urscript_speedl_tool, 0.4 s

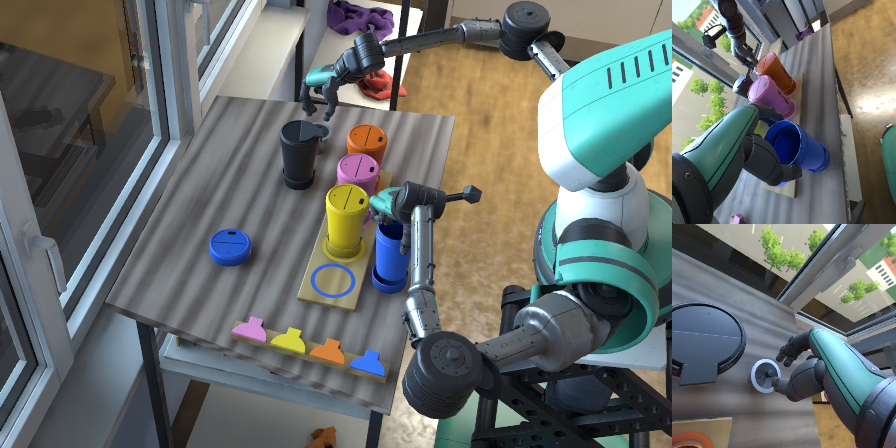R 25 1227 1502, 0 100 0, -83 0 56, 24, tips 15 27 124, 24 66 125, 6 66 126, -10 40 66, -21 39 59. L 175 1190 1113, -1 100 1, 27 1 -96, 67, tips 16 -8 124, 23 -89 125, 6 -89 125, -10 -43 56, -22 -42 51. Base. Camera 1333, 4 72 69, 100 -5 0

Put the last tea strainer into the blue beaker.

speedl(in_tool([0.000, 0.000, 0.000, 0.00, 0.00, 0.00]), a=5) # right
rq_move(191) # right
set_thumb([0.000, 0.000, 0.000]) # right
set_index([0.000, 0.000, 0.000]) # right
set_middle([0.000, 0.000, 0.000]) # right
set_ring([0.000, 0.000, 0.000]) # right
set_little([0.000, 0.000, 0.000]) # right
speedl(in_tool([-0.002, 0.002, 0.043, -0.01, -0.02, 0.00]), a=5) # left
rq_move(117) # left
set_thumb([0.000, 0.000, 0.000]) # left
set_index([0.000, 0.000, 0.000]) # left
set_middle([0.000, 0.000, 0.000]) # left
set_ring([0.000, 0.000, 0.000]) # left
set_little([0.000, 0.000, 0.000]) # left
set_base([0.000, 0.000, 0.000])
